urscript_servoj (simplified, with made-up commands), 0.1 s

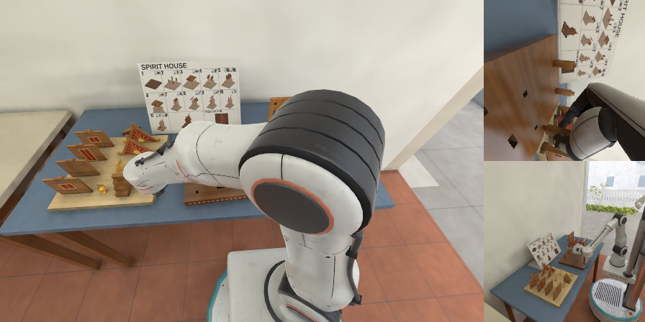R joints -56 10 122 -94 97 37, 452 162 78, 6 -83 -55, 100 4 4, 3, tips 23 48 177, 22 82 179, 9 64 88, -15 61 79, -31 60 72. Torso joints 354. Base. Head -4 51. Camera 17 152 615, 63 -4 -78, -7 -100 0
servoj([-0.9716, 0.1800, 2.1280, -1.6425, 1.6871, 0.6412])
rq_move(249)
set_thumb([0.023, 0.048, 0.177])
set_index([0.022, 0.082, 0.179])
set_middle([0.009, 0.064, 0.088])
set_ring([-0.015, 0.061, 0.079])
set_little([-0.031, 0.060, 0.072])
set_torso([0.354])
set_base([0.000, 0.000, 0.0000])
set_head([-0.0693, 0.8886])

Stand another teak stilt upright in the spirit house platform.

servoj([-0.9692, 0.1787, 2.1305, -1.6412, 1.6833, 0.6431])
rq_move(255)
set_thumb([0.024, 0.057, 0.174])
set_index([0.023, 0.072, 0.175])
set_middle([0.009, 0.063, 0.089])
set_base([0.000, 0.000, -0.0004])
